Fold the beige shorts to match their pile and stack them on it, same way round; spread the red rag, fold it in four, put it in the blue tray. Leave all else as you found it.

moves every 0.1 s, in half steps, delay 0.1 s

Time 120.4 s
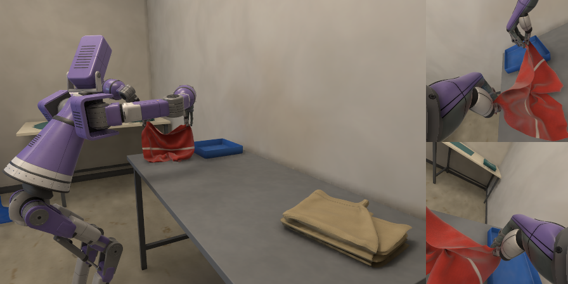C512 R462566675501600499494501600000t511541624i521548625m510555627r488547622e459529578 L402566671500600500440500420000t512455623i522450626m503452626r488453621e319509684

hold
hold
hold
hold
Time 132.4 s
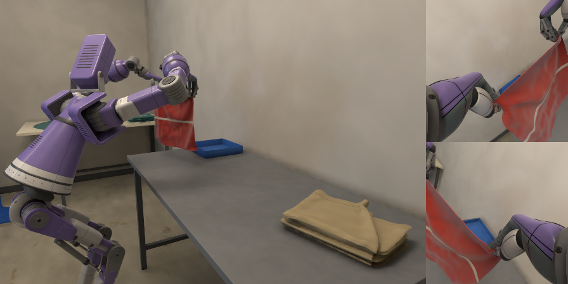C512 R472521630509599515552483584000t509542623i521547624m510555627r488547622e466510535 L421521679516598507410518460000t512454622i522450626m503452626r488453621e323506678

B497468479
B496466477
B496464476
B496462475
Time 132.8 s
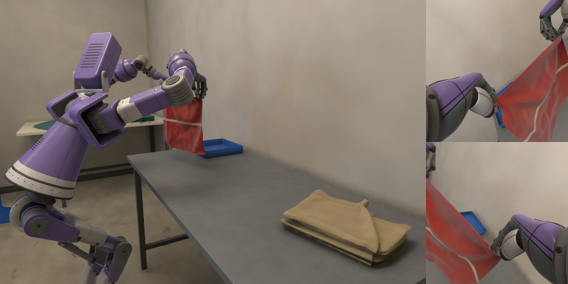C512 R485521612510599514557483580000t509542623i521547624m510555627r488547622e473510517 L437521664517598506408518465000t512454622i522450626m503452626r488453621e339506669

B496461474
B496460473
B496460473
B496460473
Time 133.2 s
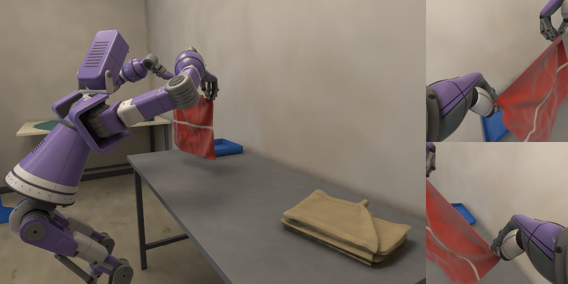C512 R500521586511599513564483575000t509542623i521546624m510555627r488547622e480510495 L457521642517598505405518473000t511454622i522450625m502451627r488453621e357506656

B496462475
B496464476
B496465477
B496468479
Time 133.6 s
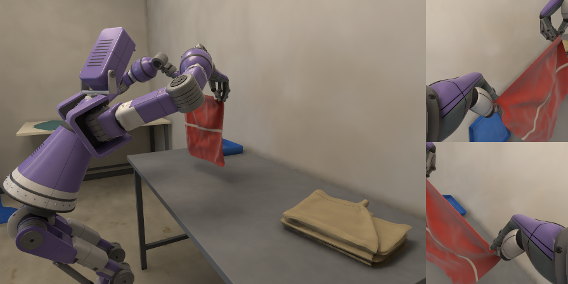C512 R511521565512599513568483571000t508543623i521546624m510555627r488547622e485510473 L472521623517598504404518479000t511454622i522450625m502451627r488453621e375506642

B497471480
B498475483
B498478485
B498481488
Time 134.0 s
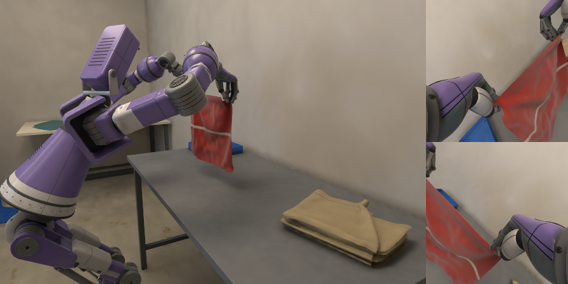C512 R519521544512599512573483566000t508543623i521546624m510555627r488547622e488510455 L484521604517598503403518485000t511454622i522450625m502451627r488453621e387506631

B498485490
B499490493
B500494496
hold
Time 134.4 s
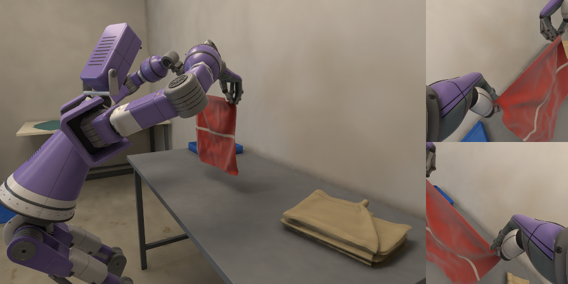C512 R523521534513598512574483564000t508543623i521546624m510555627r488547622e489510446 L489521596518598503402518488000t511454622i522450625m502450627r488453621e394506624

hold
hold
hold
hold
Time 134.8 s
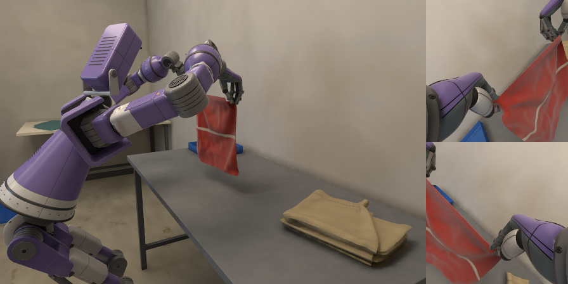C512 R523521535513599511574483564000t508543623i521546624m510555627r488547622e489510445 L489521596518598502402518488000t511454622i522450625m502450627r488453621e394506624

hold
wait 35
R507500503 L507500503
R514500508 L515500509
R523502514 L525502513
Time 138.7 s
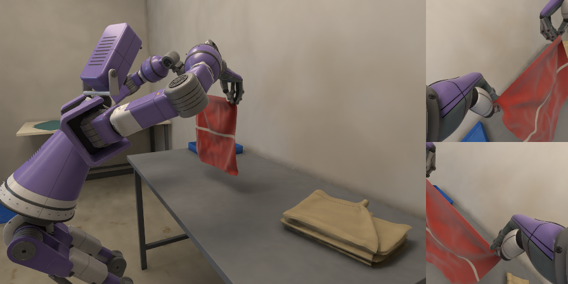C512 R523521535513599512574483565000t508543623i521546624m510555627r488547622e489510445 L490521597518598502402518488000t511454622i522450625m502450627r488453621e395506624

R529502517 L531502516
R536502520501502497500 L538502519501500497500
R541502524 L543502523501498497500
R545506526 L545506526
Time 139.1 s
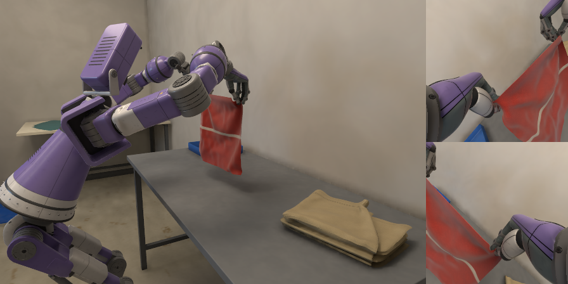C512 R529521538513598511575483564000t508543623i521546624m510555627r488547622e491510450 L496521600518598502402518488000t511454622i522450625m502450627r488453621e399507623

R547508527502500499500 L547508527
R548508529503500498500 L551508529501500497500e529502487
R548510529 L551510529
R550512530501502497500e504500537 L551510529501498497500
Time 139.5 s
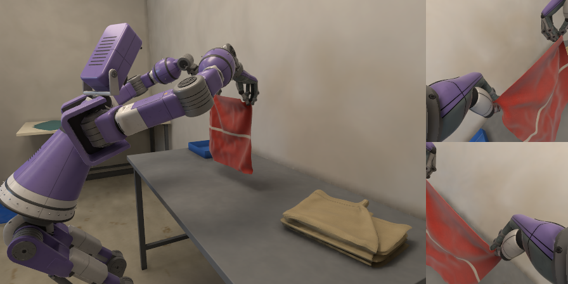C512 R540523545514598513575481564000t508543623i521546624m510555627r488547622e493511457 L507523606519598503403519487000t511454622i522450625m502450627r488453621e406508620

R550512530501502497500e504498540 L550512528501498497500
R548512532502500496500 L551514529
R547516530502500496500 L548516529501500497500
R546520528 L546520525501500494500
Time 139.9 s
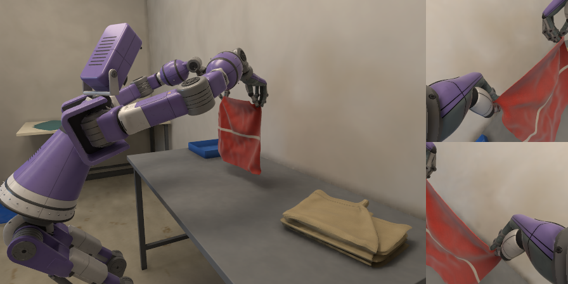C512 R549525550515598513575480563000t508543623i521546624m510555627r488547622e494511465 L516525611519598503403520487000t511454622i522450625m502450627r488453621e414509616

R542524526502502496500 L542524526
R536526524 L536526524
R534528521502500496500 L533528522501498497500
R528526518 L528526518t509466479
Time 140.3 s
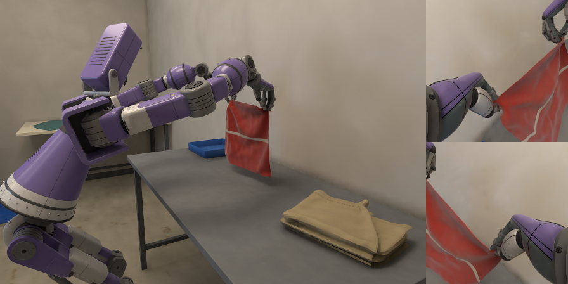C512 R559530556517598514575478563000t508543623i521546624m510555627r488547622e495514474 L526530617522598503403522487000t511454622i522451625m502450627r488453621e421513612

R524524516503500498500 L525526517501500497500
R518520514 L520518513
R512514509 L512514509501500497500
R506506506 L507506503
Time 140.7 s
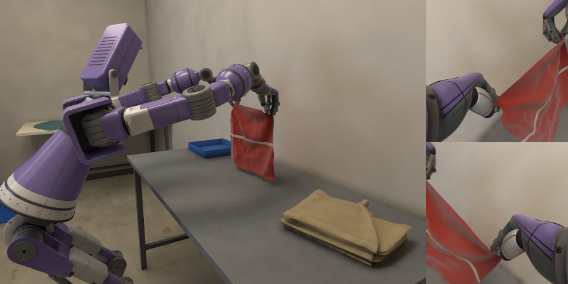C512 R564535560518597516574476563000t508543623i521545624m510555627r488547622e495517479 L531535620523597503404523487000t511454622i522451625m502450627r488453621e425516610

R503502501
L500500500
hold
R500500500
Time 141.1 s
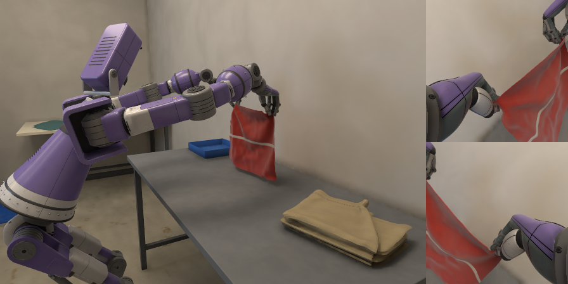C512 R564536560518597516574476563000t508543623i521546624m510555627r488547622e495517480 L531536621524597503404524486000t511454622i522451625m502449628r488453621e426517609

hold
hold
hold
hold
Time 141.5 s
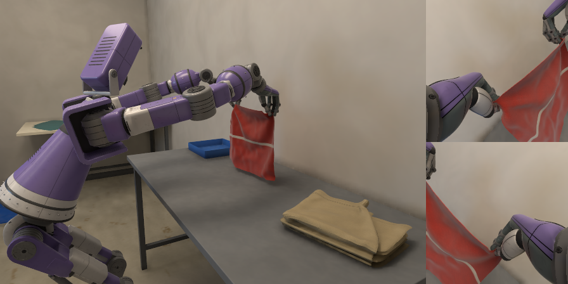C512 R564536560518597516574476563000t508543623i521546624m510555627r488547622e495517480 L531536621524597503404524486000t511454622i522451625m502449628r488453621e426517609

hold
hold
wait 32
R493510497 L493510497
R487522494499498498500 L487520494
